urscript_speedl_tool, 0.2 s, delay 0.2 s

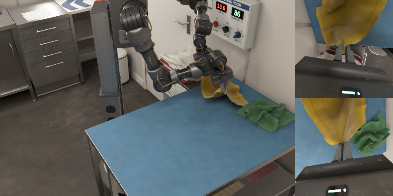R 386 982 1446, 27 96 7, 93 -27 25, 6. L 322 984 1684, 27 96 7, -93 28 -25, 10. Base. Camera 1959, -2 58 82, 100 4 0

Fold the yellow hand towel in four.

speedl(in_tool([-0.055, -0.036, -0.075, -0.16, -0.09, 0.18]), a=5) # right
rq_move(239) # right
speedl(in_tool([0.021, -0.013, -0.062, 0.17, 0.05, 0.18]), a=5) # left
rq_move(243) # left
set_base([0.000, 0.000, 0.00])
